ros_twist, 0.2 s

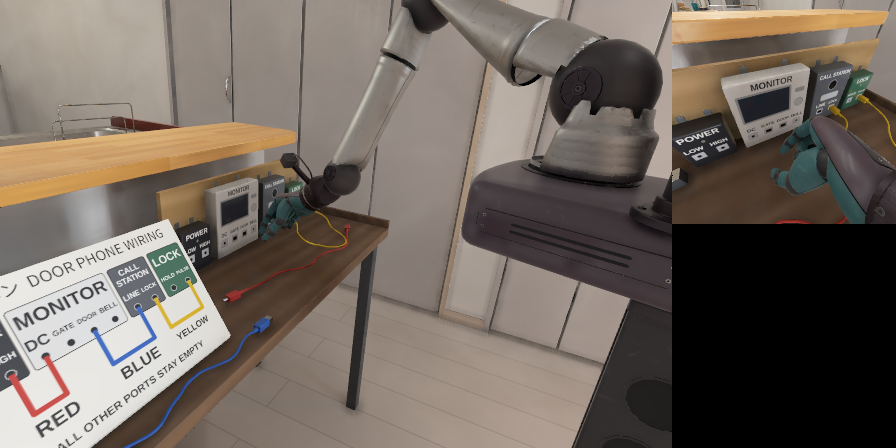R 623 79 778, 27 52 -81, 89 -46 0, 13, tips 15 27 125, 15 67 125, 7 44 74, -10 40 66, -21 40 59. Camera -34 601 1127, 60 -71 -36, -74 -67 7

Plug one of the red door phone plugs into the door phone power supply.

twist: {linear: {x: -0.102, y: 0.147, z: -0.002}, angular: {x: -0.02, y: 0.00, z: 0.70}}
gripper: {position: 0.013}
thumb: {thumb_x: 0.000, thumb_y: 0.000, thumb_z: 0.000}
index: {index_x: 0.000, index_y: 0.000, index_z: 0.000}
middle: {middle_x: 0.000, middle_y: 0.000, middle_z: 0.000}
ring: {ring_x: 0.000, ring_y: 0.000, ring_z: 0.000}
little: {little_x: 0.000, little_y: 0.000, little_z: 0.000}
